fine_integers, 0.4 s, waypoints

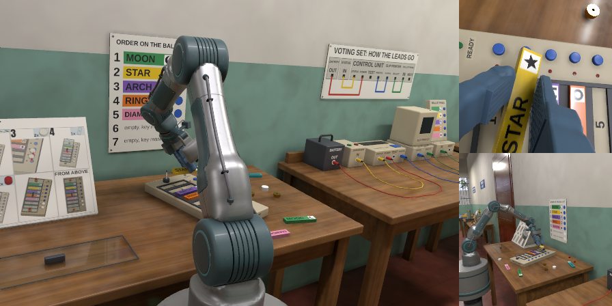R 643 -132 109, 13 -56 -82, -97 -23 0, 21. Base. Camera -568 316 551, 86 -42 -28, -41 -91 10
64289,-13231,10938,21072,-16655,6621,2141,0,0,0

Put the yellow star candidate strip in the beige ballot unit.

63351,-11080,8007,21438,-12788,5215,9,6,11,1
